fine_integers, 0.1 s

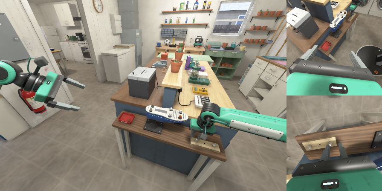R 537 -254 92, 11 0 -99, 21 98 2, 29. L 470 324 373, 41 -64 -65, -91 -26 -32, 110. Base. Camera 142 11 618, 83 9 -55, 11 -99 0
53691,-25367,9219,3159,30128,106,2927,46994,32357,37316,20064,-17397,11763,11000,0,0,0

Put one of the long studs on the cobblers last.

55258,-27856,7829,3166,31137,-46,2927,46980,32355,37314,20057,-17395,11766,11000,6,17,-1
